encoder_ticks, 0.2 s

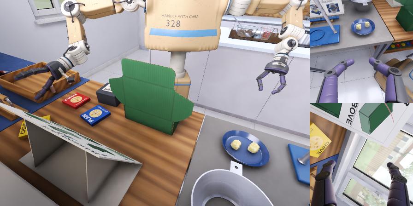R joints 9 83 -54 104 40 -47 56, 445 -638 1008, 80 -54 -25, 43 22 88, 126, tips 0 -74 146, 0 74 147. L joints 68 98 -103 123 -14 0 158, 344 388 942, 59 -41 -70, -57 -82 0, 36, tips 0 27 146, 0 -25 146. Torso joints 553. Base. Camera 937 -177 1319, -79 3 -61, 2 100 2
2149,2995,1434,3232,2498,1518,2690,126,0,-74,146,0,74,147,2822,3167,874,3449,1892,2043,3849,36,0,27,146,0,-25,146,553,0,0,2048

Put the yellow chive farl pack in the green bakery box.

2154,2985,1491,3210,2342,1458,3046,126,0,-74,146,0,74,147,2831,3165,862,3447,1894,2042,3846,36,0,27,145,0,-26,146,555,0,0,2048
